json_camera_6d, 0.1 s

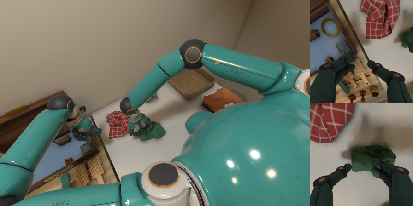R -66 145 765, 15 57 81, 83 -51 21, 47, tips 0 -32 146, 12 32 146, -12 31 147. L -285 151 658, 8 61 79, 100 -8 -4, 28, tips 0 23 145, 12 -22 147, -12 -22 146. Base. Camera 1545, -8 -61 -79
{"right": {"position": [-0.066, 0.145, 0.765], "rotation": [-0.532, -0.640, 0.555, 0.833, -0.513, 0.206], "gripper": 0.047, "thumb": [0.000, -0.032, 0.146], "index": [0.012, 0.032, 0.146], "middle": [-0.012, 0.031, 0.147]}, "left": {"position": [-0.285, 0.151, 0.658], "rotation": [-0.040, -0.789, 0.613, 0.996, -0.078, -0.035], "gripper": 0.028, "thumb": [0.000, 0.023, 0.145], "index": [0.012, -0.022, 0.147], "middle": [-0.012, -0.022, 0.146]}, "base": [0.000, 0.000, 0.000]}

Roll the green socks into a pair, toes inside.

{"right": {"position": [-0.075, 0.161, 0.774], "rotation": [-0.532, -0.643, 0.551, 0.821, -0.550, 0.150], "gripper": 0.041, "thumb": [0.000, -0.027, 0.145], "index": [0.012, 0.027, 0.146], "middle": [-0.012, 0.026, 0.146]}, "left": {"position": [-0.286, 0.151, 0.658], "rotation": [-0.040, -0.790, 0.612, 0.996, -0.078, -0.035], "gripper": 0.028, "thumb": [0.000, 0.023, 0.145], "index": [0.012, -0.022, 0.146], "middle": [-0.012, -0.022, 0.146]}, "base": [0.000, 0.000, 0.000]}
